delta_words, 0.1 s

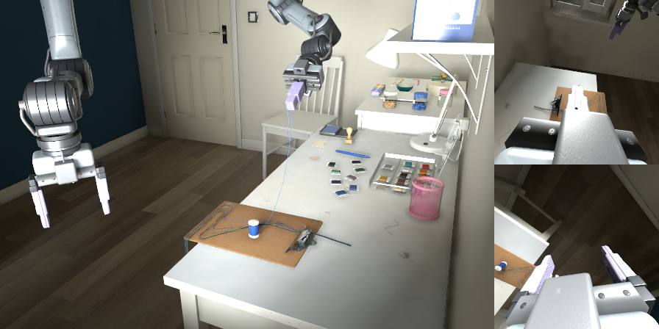R -330 371 677, 0 100 0, -91 0 -41, 94. L 102 271 1025, -41 50 -76, -88 0 47, 0. Base. Camera 611, -1 39 92, 100 4 0

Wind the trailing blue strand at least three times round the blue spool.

R right 0 tipaway 0 L left 40 down 4 away 34 tipaway 0 B500500500
